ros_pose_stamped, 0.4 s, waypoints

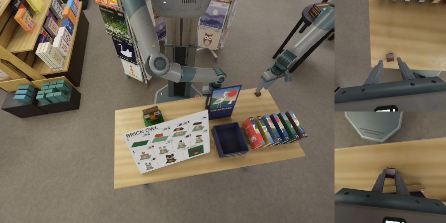R 337 230 18, 17 0 -99, -4 100 0, 31. L 199 567 66, 0 0 -100, 46 -89 0, 52. Base. Camera 863 59 910, -46 -10 -88, -12 99 -5
right_pose: {position: {x: 0.3367, y: 0.2297, z: 0.0179}, orientation: {x: -0.019, y: 0.996, z: 0.000, w: 0.086}}
right_gripper: {position: 0.0307}
left_pose: {position: {x: 0.1992, y: 0.5672, z: 0.0658}, orientation: {x: -0.972, y: -0.235, z: -0.001, w: 0.001}}
left_gripper: {position: 0.0518}
base: {forward: 0.0000, left: 0.0000, turn_left: 0.000}

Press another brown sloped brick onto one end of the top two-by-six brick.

right_pose: {position: {x: 0.3338, y: 0.2224, z: 0.0359}, orientation: {x: -0.015, y: 0.996, z: 0.002, w: 0.087}}
right_gripper: {position: 0.0207}
base: {forward: -0.0002, left: -0.0001, turn_left: 0.000}
